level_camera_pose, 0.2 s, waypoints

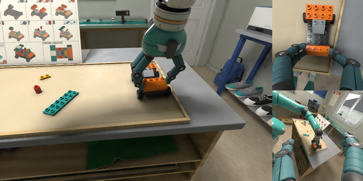R 257 -166 72, -82 23 53, 40 -43 81, 126, tips 0 -75 146, 12 74 147, -12 74 147. L 50 181 299, -6 97 25, 98 1 19, 57, tips 0 37 145, 12 -37 146, -12 -37 146. Base. Head 5 35. Camera 241, 0 58 82, 100 0 0
R564458268418523553540457581126t500500500i500500500m500500500 L512545325494597525598501519057t500500500i500500500m500500500 B500500500 E500500

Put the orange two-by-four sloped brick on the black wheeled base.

L512548325494597524598502519042t500471492i500525495m500524495
